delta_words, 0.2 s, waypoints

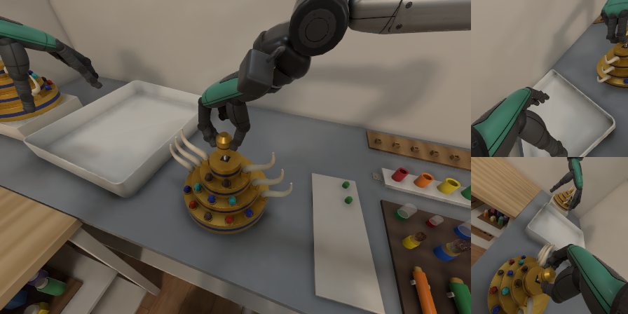R -17 231 265, 0 100 0, -88 1 48, 21, tips 14 29 124, 24 65 125, 6 66 124, -10 43 56, -22 42 51. L -326 183 347, 0 100 0, -57 0 -82, 96, tips 15 12 123, 21 -106 124, 4 -106 125, -13 -107 122, -28 -104 102. Base. Head -3 31. Camera 406, 1 72 70, 100 -1 0

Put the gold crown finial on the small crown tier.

R right 2 down 12 close 14t502524491i498488496m499488495r500500500l501499501 L left 1 down 1 tipaway 0 B500500500
